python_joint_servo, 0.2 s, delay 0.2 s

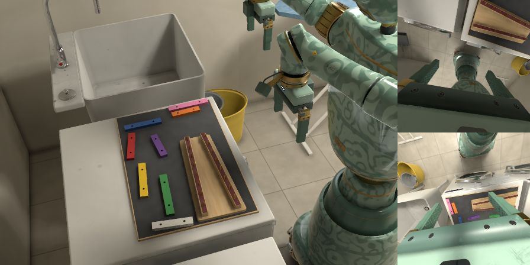R joints 129 56 -79 122 -110 143 -162, 336 -238 341, 0 0 -100, 0 100 0, 110. L joints 138 34 -100 105 163 -116 108, 416 133 328, 0 0 -100, 0 -100 0, 110. Torso joints 299. Base. Camera 835 869 1056, -19 -72 -67, -95 30 -6
right.servo_j([2.260, 0.980, -1.373, 2.129, -1.919, 2.489, -2.822])
right.gripper.move(0.110)
left.servo_j([2.409, 0.592, -1.744, 1.825, 2.842, -2.019, 1.879])
left.gripper.move(0.110)
torso.move(0.299)
base.move(0.000, 0.000, 0.000)

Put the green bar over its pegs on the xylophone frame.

right.servo_j([2.261, 0.981, -1.373, 2.130, -1.918, 2.489, -2.821])
left.servo_j([2.410, 0.592, -1.744, 1.827, 2.842, -2.019, 1.880])
base.move(0.041, 0.027, 0.186)
